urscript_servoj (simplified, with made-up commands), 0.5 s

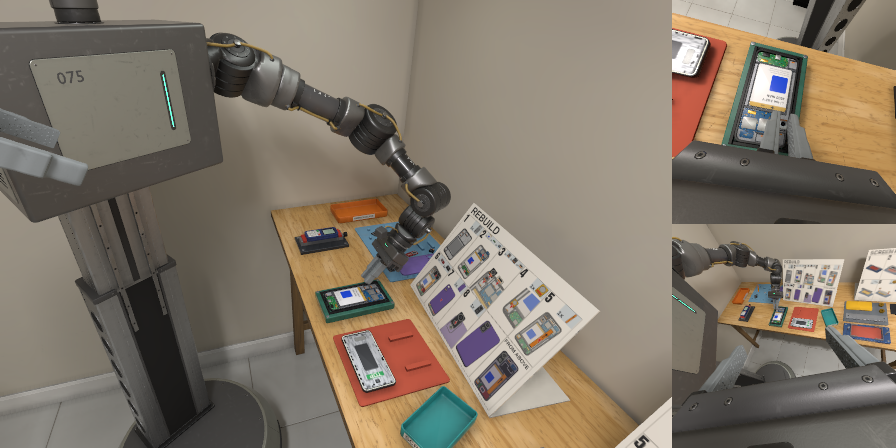R joints 81 60 -34 140 -65 30 -68, 368 -168 590, 10 81 -57, 99 -14 -3, 110. L joints 50 53 -87 58 -73 29 145, 352 439 60, -34 -53 -78, -84 55 0, 12. Torso joints 915. Base. Camera 805 -266 719, -54 67 -51, 77 64 2
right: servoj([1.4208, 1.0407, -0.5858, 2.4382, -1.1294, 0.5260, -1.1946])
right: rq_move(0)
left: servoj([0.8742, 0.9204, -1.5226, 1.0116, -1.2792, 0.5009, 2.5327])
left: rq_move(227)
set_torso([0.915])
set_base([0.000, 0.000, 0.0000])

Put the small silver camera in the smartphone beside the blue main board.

right: servoj([1.4194, 1.0404, -0.5868, 2.4357, -1.1299, 0.5259, -1.1979])
left: servoj([0.8626, 0.8937, -1.5325, 0.9636, -1.2671, 0.5084, 2.5223])
left: rq_move(235)
set_base([0.000, 0.000, 0.0002])
